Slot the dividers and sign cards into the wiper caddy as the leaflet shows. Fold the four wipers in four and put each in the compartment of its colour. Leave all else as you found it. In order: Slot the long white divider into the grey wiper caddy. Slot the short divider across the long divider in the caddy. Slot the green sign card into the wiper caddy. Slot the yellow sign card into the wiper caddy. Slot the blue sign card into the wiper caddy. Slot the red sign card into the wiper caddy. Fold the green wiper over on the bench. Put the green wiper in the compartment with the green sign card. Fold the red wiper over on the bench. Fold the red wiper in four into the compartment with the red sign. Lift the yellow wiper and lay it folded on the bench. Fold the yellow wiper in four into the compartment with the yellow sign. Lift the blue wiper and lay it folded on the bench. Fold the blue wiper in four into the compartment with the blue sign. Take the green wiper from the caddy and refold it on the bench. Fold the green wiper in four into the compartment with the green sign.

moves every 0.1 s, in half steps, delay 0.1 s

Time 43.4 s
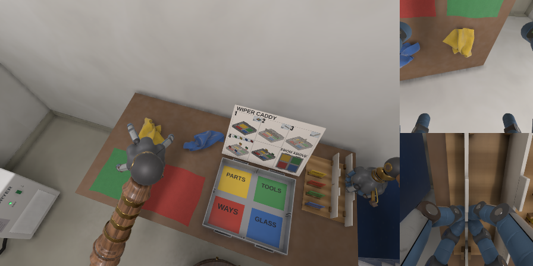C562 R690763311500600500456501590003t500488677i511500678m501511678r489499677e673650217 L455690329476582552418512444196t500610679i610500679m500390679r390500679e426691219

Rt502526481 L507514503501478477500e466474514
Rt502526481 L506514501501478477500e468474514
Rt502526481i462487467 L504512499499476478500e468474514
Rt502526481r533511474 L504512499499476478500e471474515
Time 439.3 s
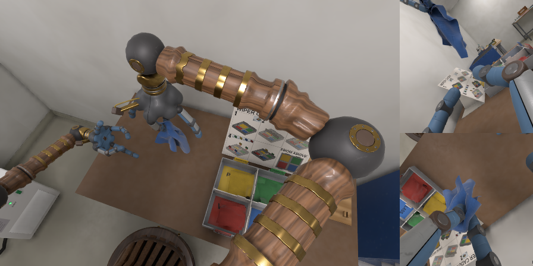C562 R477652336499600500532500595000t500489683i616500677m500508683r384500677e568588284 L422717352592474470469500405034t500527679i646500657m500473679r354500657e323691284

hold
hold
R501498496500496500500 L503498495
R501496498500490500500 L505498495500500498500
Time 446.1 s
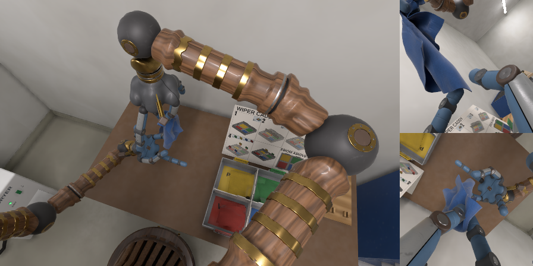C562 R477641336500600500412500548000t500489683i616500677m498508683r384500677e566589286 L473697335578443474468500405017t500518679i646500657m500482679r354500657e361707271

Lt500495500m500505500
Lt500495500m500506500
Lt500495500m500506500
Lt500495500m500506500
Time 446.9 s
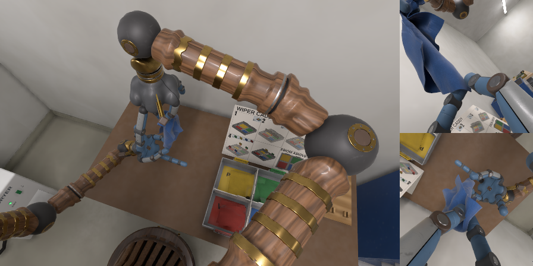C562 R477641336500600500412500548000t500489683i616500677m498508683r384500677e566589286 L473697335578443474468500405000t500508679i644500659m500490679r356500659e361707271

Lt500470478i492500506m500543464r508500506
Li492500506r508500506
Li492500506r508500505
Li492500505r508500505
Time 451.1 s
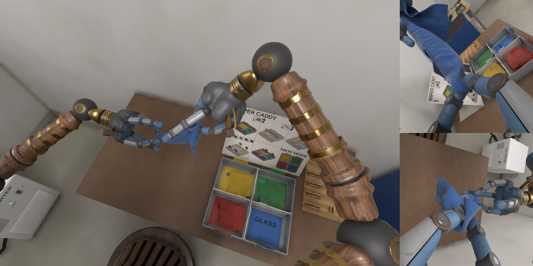C562 R503643327438578491451472583000t500490683i616500677m499509683r384500677e588625245 L467679338591527469468500405000t500508679i615500677m500493678r384500677e319681299

R515514492492512518500 L494478501509498522500
R513516493493512516500 L494480501507498523500
R512516491493512516500 L492478500507500523500
R513514493494512518500 L492478500509500522500e492430563
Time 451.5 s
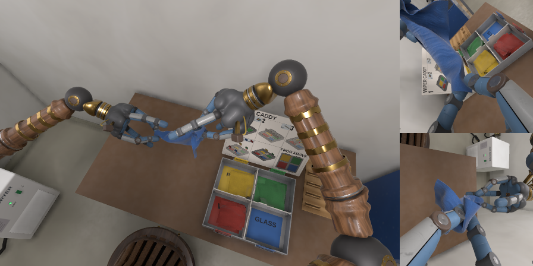C562 R506646326429570492462471588000t500490683i616500677m499509683r384500677e588632240 L466675338586543472469500405000t500508679i615500677m500493678r384500677e316672308

R511514493494512518500m501449459 L494478499509500522500
R511516493494512518500 L494478499507500523500
R509518494494512518500e492536473 L492478502508500525500
R507518494493512516500 L494478499508500525500
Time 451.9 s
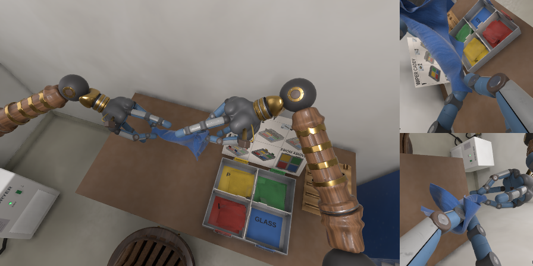C562 R509650325418557497476471593000t500490683i616500677m499509683r384500677e586644231 L464671339575561475469500405000t500508679i615500677m500493678r384500677e314653324

R506516492493512516500 L494478501509500522500
R505518495494512518500 L494480499509500522500
R503518495494512518500 L494480499507500523500
R501518496493512516500 L494480499507500521500
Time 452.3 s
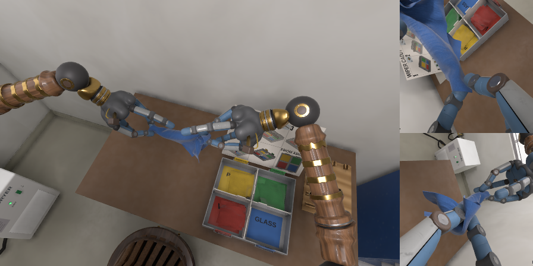C562 R510654325411546502489474596000t500490683i616500677m499509683r384500677e583653224 L462667339563575480469500405000t500508679i615500677m500493678r384500677e318638335

R499518496493512516500 L496480501507500521500
R499518496493512516500 L496480501507500523500e532426542
R497518497493510516500 L494480499507500523500
R497518497493510516500 L494482499507500521500
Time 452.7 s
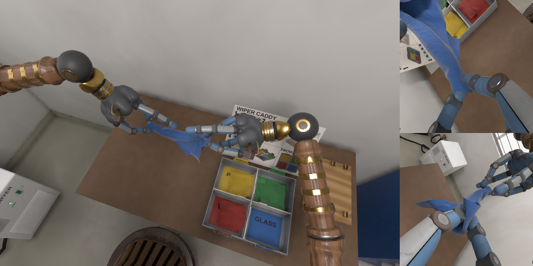C562 R510658325406534508500479598000t500490683i616500677m500509683r384500677e578662218 L461663340549586484469500405000t500508679i615500677m500493678r384500677e324622344

R495518497493512516500 L494482499507500521500
R493516497495512515500 L494482499507502521500
R491516498495510514500 L496482499508502519500
R492516500495510514500e478526487 L496484499508500519500
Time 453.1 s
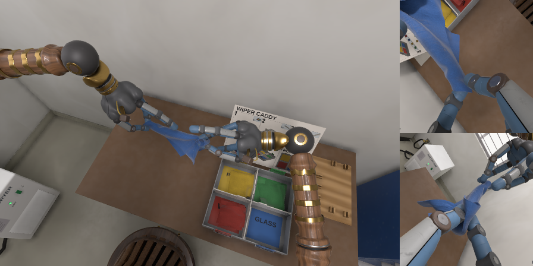C562 R509662325404524515511484598000t500490683i616500677m500509683r384500677e572670213 L460660341535593489468501405000t500508679i615500677m500493678r384500677e332610349

R492516500495510514500e478526485 L496484499507500519500
R491516498495510514500e476528487 L496484501506500517500
R489514498495510514500 L494484501506500517500
R487514499494508512500 L494486499506500517500
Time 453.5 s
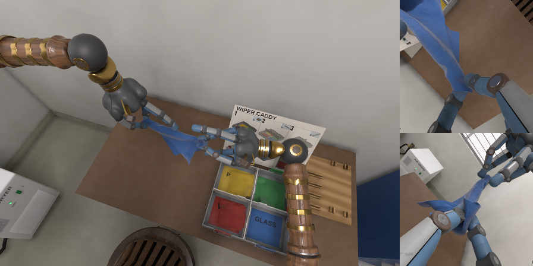C562 R508665325403514521520490597000t500490683i616500677m500509683r384500677e566677208 L459657341522597493468501405000t500508679i615500677m500493678r384500677e340600353

R488512501496508511500 L496486499506500515500
R488512501496508509500 L496488499506500515500
R488512501496508509500 L494488499506500515500
R488510501496508509500 L496488499505500513500e532466505
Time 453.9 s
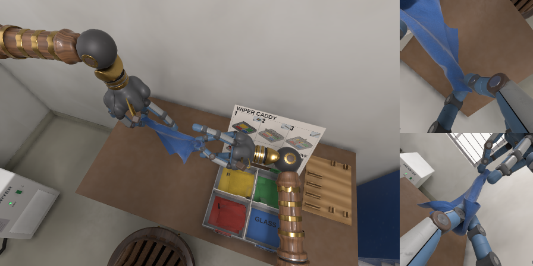C562 R506668326404506527526495596000t500490683i616500677m500509683r384500677e560683205 L458655342510599497468501405000t500508679i615500677m500493678r384500677e347592354

R490508500496506509500 L496488499503500514500
R487508499496506509500 L496488499503500512500
R490508500497506507500 L496492499504500509500
L495494497
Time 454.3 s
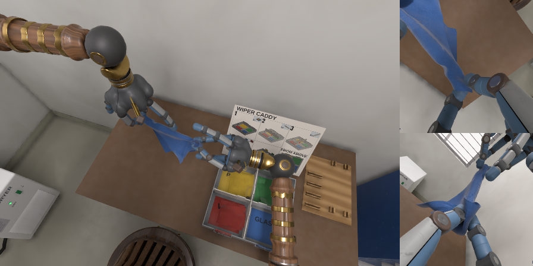C562 R504670327405501531531500595000t500490683i616500677m500509683r384500677e555687203 L458653342501600500468500405000t500508679i615500677m499493678r384500677e353586355

L496498499500500502500
R497498497500500500500
hold
R496498499 L497498497
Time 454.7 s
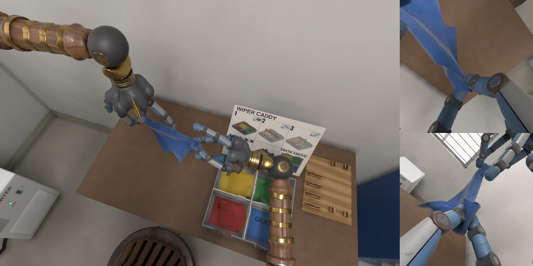C562 R504670327405500531531500595000t500490683i616500677m500509683r384500677e554687203 L457652342500600500468500405000t500508679i615500677m500493678r384500677e353586355

hold
hold
L495500497
hold
L496498499
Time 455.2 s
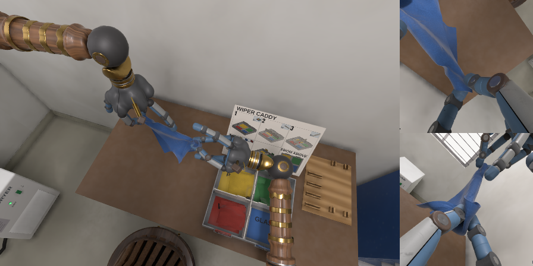C562 R504670327405500531531500595000t500490683i616500677m500509683r384500677e554687203 L457653342500600500468500405000t500508679i615500677m500493678r384500677e353586355

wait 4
Rt500534476i503500499m500454464r497500499
Rt500515488i514500493m500478483r486500492
Rt500491496i524500485m500506494r483500490
Rt500484498i522500485m500518496r479500487
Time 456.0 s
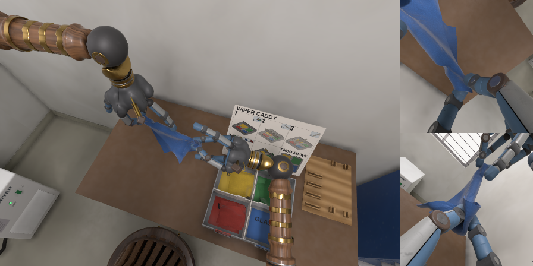C562 R504670327405500531531500595000t500490681i624500673m500509682r377500673e554687203 L457652342500600500468500405000t500508679i615500677m500493678r384500677e353586355

Rt500479500i516500488m500521497r481500486
Rt500488500i509500493m500517501
Rt500497499m500506501
Rt500502499m500500501r495500496
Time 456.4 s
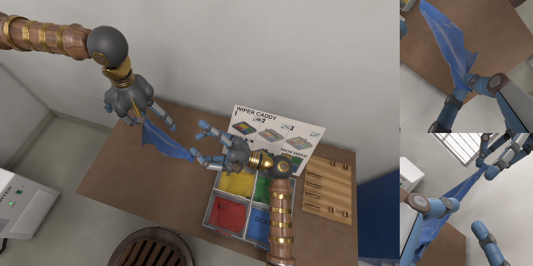C562 R504670327405500531531500595037t500471679i645500658m500528678r359500662e554687203 L457652342500600500468500405000t500508679i615500677m500493678r384500677e353586355

Rt500502500r495500496
hold
Rr497500497
hold
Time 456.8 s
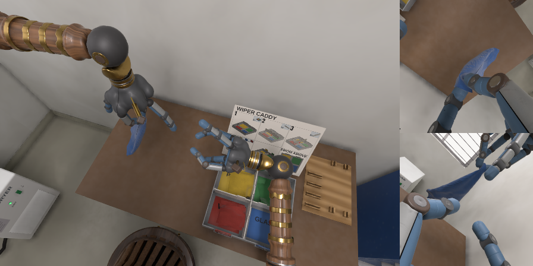C562 R504670327405500531531500595034t500473679i646500658m500527679r355500659e554687203 L457652342500600500468500405000t500508679i615500677m500493678r384500677e353586355

hold
hold
R499498496
R503500495
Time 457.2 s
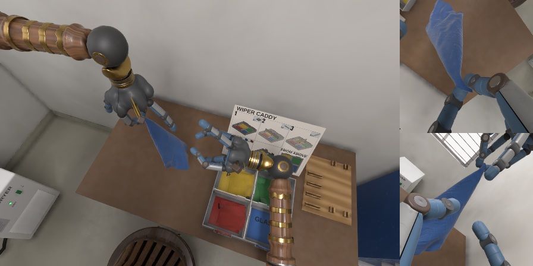C562 R504670327405500531531500595034t500473679i646500658m500527679r354500657e554687203 L457652342500600500468500405000t500508679i615500677m500493678r384500677e353586355

R511500493
R519502492
R526506488
R531514484e510490498
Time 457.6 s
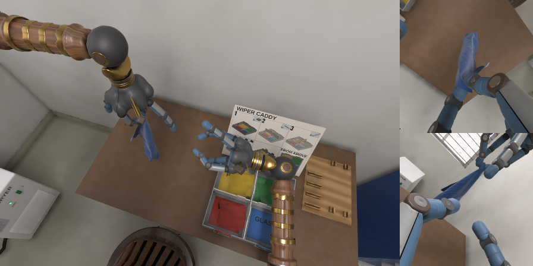C562 R508671326405500531531500595034t500473679i646500658m500527679r354500657e555687201 L457652342500600500468500405000t500508679i615500677m500493678r384500677e353586355

R526526488e506494499
R511542493e495504503
R498554499e487512507
R492556500e486512509
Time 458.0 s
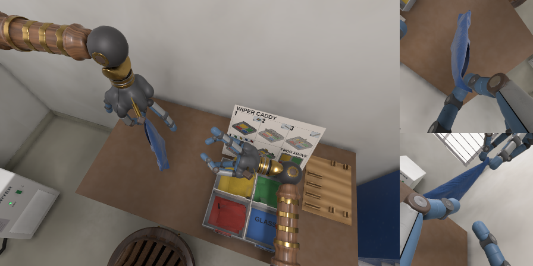C562 R512678324405500532532500595034t500473679i646500658m500527679r354500657e553688200 L457652342500600500468500405000t500508679i615500677m500493678r384500677e353586355

R490556500e486510509
R488556501e488510511
R490554500e491508512
R492550500
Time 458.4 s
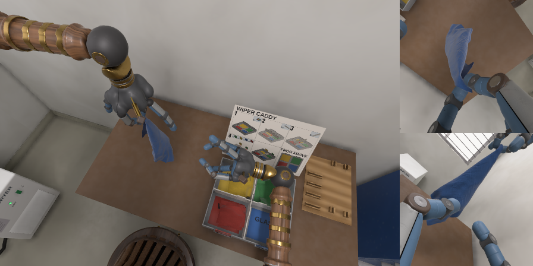C562 R511692324405500531531500595034t500473679i646500658m500527679r354500657e549691201 L457652342500600500468500405000t500508679i615500677m500493678r384500677e353586355

R492542500
R492534500
R494524499
R496514499
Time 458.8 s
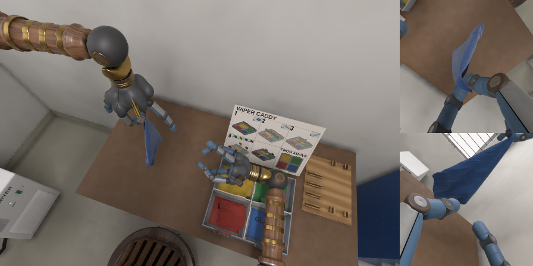C562 R510701325405500531531500595034t500473679i646500658m500527679r354500657e547693202 L457652342500600500468500405000t500508679i615500677m500493678r384500677e353586355

R496506499
hold
hold
hold
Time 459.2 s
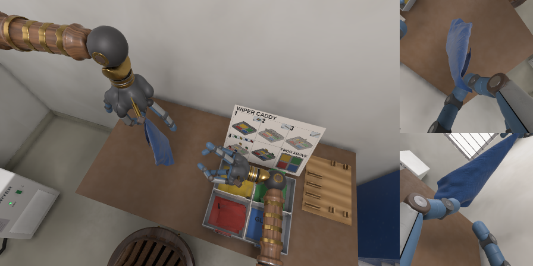C562 R510702325405500531531500595034t500473679i646500658m500527679r354500657e546693203 L457652342500600500468500405000t500508679i615500677m500493678r384500677e353586355

hold
hold
hold
hold
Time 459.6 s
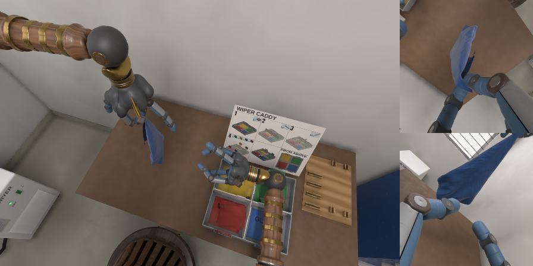C562 R510702325405500531531500595034t500473679i646500658m500527679r354500657e547693203 L457652342500600500468500405000t500508679i615500677m500493678r384500677e353586355

hold
hold
hold
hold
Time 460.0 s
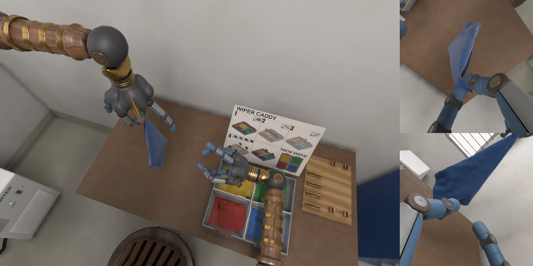C562 R510702325405500531531500595034t500473679i646500658m500527679r354500657e547693203 L457652342500600500468500405000t500508679i615500677m500493678r384500677e353586355

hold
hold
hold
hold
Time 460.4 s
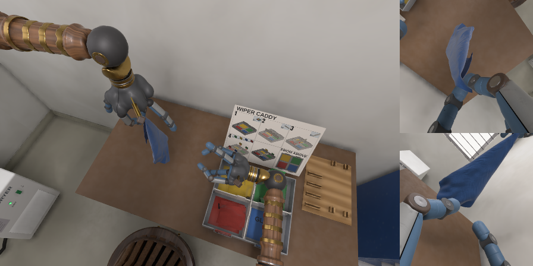C562 R510702325405500531531500595034t500473679i646500658m500527679r354500657e547693203 L457652342500600500468500405000t500508679i615500677m500493678r384500677e353586355

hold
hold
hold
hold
